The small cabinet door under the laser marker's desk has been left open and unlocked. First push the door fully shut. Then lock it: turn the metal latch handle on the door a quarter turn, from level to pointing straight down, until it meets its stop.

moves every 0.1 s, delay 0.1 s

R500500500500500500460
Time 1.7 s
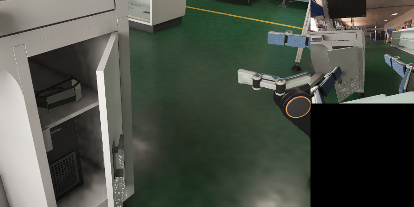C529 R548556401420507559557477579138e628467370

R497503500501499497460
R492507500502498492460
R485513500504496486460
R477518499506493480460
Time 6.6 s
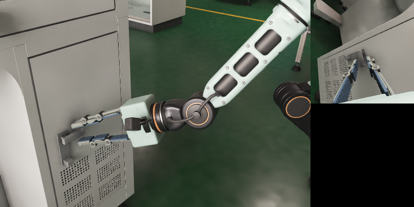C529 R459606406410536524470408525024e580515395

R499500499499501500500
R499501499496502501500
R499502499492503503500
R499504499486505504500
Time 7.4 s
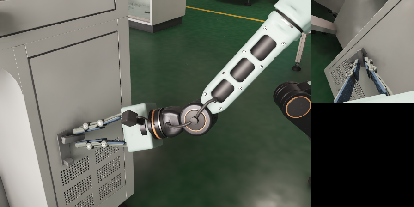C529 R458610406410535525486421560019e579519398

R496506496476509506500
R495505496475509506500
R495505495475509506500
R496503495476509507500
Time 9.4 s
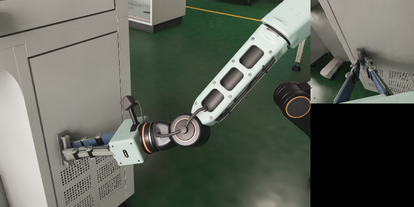C529 R454615400410536525527501596018e577528405

R496499499492503502500
R496499499495501502500
hold
hold
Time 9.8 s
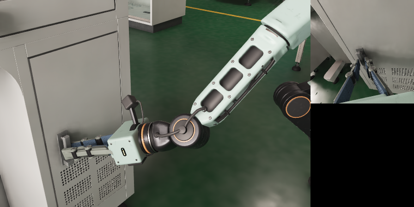C529 R454614400410536526531511594019e577529405

R498499499500499500540
R500498499500499500540
R505497497500498500540
R513496497500499499540e500480488
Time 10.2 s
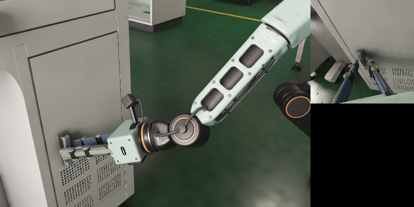C529 R455613399410536525530511595040e577527404

R521491493500500497540e502467483
R529487490500500494500e504455480
R532485490500500490500
R532484490500501485500
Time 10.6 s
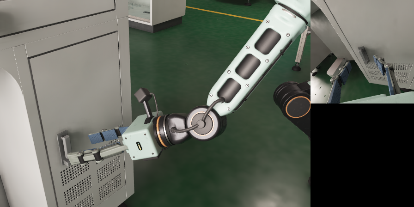C529 R464609396412541524530510595080e578515398

R531484490500501482500
R530484489500500483500
R528485490500500486500
R525486491500500489500
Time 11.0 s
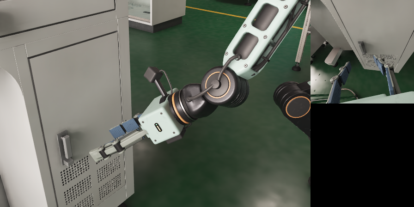C529 R477602392424560524532503595080e579492396

R519488493500501492500
R513492495
R507497498
hold
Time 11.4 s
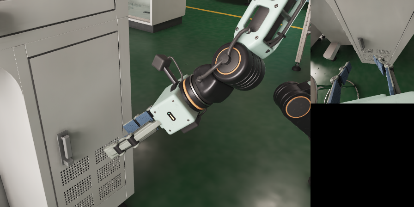C529 R484597389430567524533501594080e581481397

R500500500
hold
hold
hold
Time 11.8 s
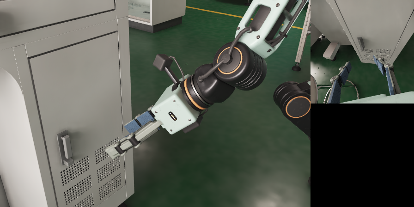C529 R484597389430567524533501594080e581481397

hold
hold
hold
hold
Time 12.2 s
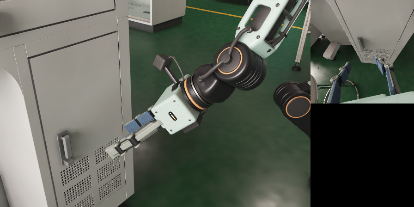C529 R484597389430567524533501594080e581481397

hold
hold
hold
hold
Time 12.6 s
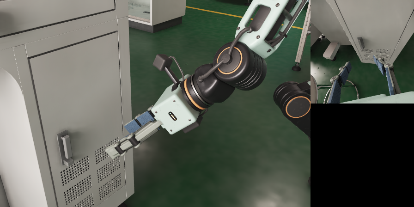C529 R484597389430567524533501594080e581481397

done
